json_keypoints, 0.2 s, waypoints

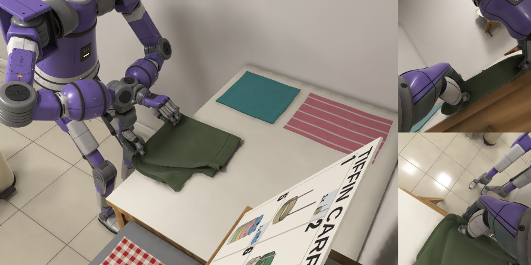R 440 -173 850, 71 1 -70, -70 0 -71, 3, tips 19 40 123, 22 59 125, 4 58 124, -13 55 122. L 439 -3 852, 71 0 -71, -71 0 -71, 2, tips 17 -43 122, 20 -61 126, 4 -60 125, -12 -56 122. Base. Camera 1111 -767 1744, -43 59 -68, 82 57 -3
{"right": {"points": [354.5, -174.1, 934.5, 447.8, -173.4, 858.3, 431.5, -173.3, 841.8], "thumb": [18.6, 40.2, 123.3], "index": [21.9, 59.2, 125.4], "middle": [4.4, 57.6, 124.1], "ring": [-12.9, 54.7, 122.4]}, "left": {"points": [354.1, -3.3, 936.8, 430.9, -3.3, 843.9, 446.7, -3.3, 859.6], "thumb": [16.5, -42.9, 121.7], "index": [20.5, -60.8, 125.6], "middle": [4.4, -59.6, 124.8], "ring": [-12.3, -55.9, 122.1]}, "base": [0.0, 0.0, 0.000]}

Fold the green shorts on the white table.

{"right": {"points": [366.0, -178.0, 935.6, 457.4, -177.5, 857.2, 443.2, -177.5, 843.2], "thumb": [18.8, 66.4, 109.9], "index": [19.9, 41.0, 117.5], "middle": [4.6, 51.1, 121.3], "ring": [-12.7, 53.8, 122.1]}, "left": {"points": [365.2, -7.9, 937.8, 441.8, -7.4, 844.9, 456.1, -7.3, 858.8], "thumb": [18.8, -65.1, 110.7], "index": [19.9, -42.2, 118.4], "middle": [4.7, -51.1, 120.8], "ring": [-12.9, -55.1, 121.1]}, "base": [-10.4, 4.4, 0.000]}
